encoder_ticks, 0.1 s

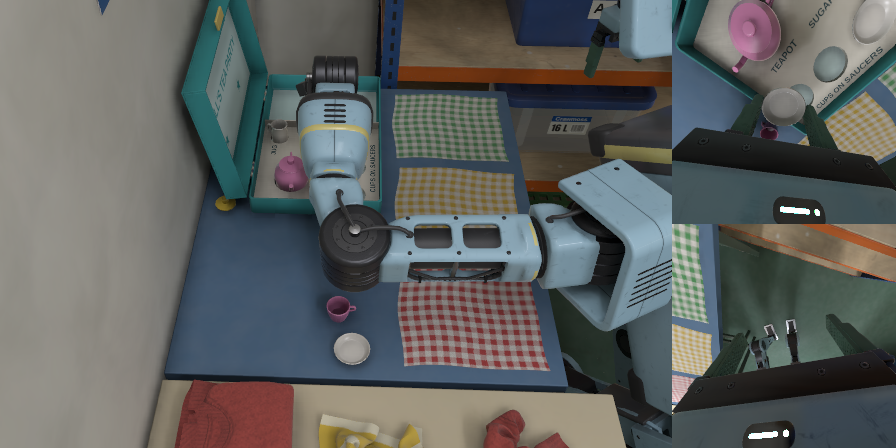R joints 141 36 -85 108 -74 99 -106, 478 -140 166, 0 0 -100, 0 -100 0, 110. L joints 118 71 -71 98 88 -100 25, 516 453 89, 4 0 -100, -2 -100 0, 57. Torso joints 255. Base. Camera -296 833 948, 60 -28 -75, -43 -90 0
3656,2455,1077,3275,1205,3173,840,110,3394,2857,1244,3159,3050,912,2327,57,255,0,0,2048

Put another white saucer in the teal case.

3656,2455,1077,3275,1205,3173,840,110,3396,2789,1246,3122,3035,908,2321,54,255,0,0,2048
